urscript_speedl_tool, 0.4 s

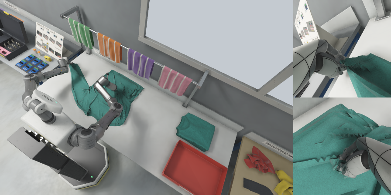R -218 1426 1007, -20 87 44, 90 34 -26, 0, tips 19 50 132, 26 63 136, 5 59 135, -11 55 132. L -751 1424 1289, -7 98 19, 31 20 -93, 0, tips 20 -56 130, 29 -67 138, 6 -47 130, -11 -52 131. Base. Camera 1461, 9 84 53, 99 -11 0

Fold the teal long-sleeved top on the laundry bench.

speedl(in_tool([0.008, -0.016, 0.006, 0.00, 0.00, 0.00]), a=5) # right
rq_move(222) # right
set_thumb([-0.009, -0.074, 0.026]) # right
set_index([0.005, 0.041, 0.013]) # right
set_middle([0.002, 0.029, 0.007]) # right
set_ring([0.000, 0.017, 0.000]) # right
speedl(in_tool([0.000, 0.000, 0.000, 0.00, 0.00, 0.00]), a=5) # left
rq_move(255) # left
set_thumb([0.000, 0.000, 0.000]) # left
set_index([0.000, 0.000, 0.000]) # left
set_middle([0.000, 0.000, 0.000]) # left
set_ring([0.000, 0.000, 0.000]) # left
set_base([0.000, 0.000, 0.000])
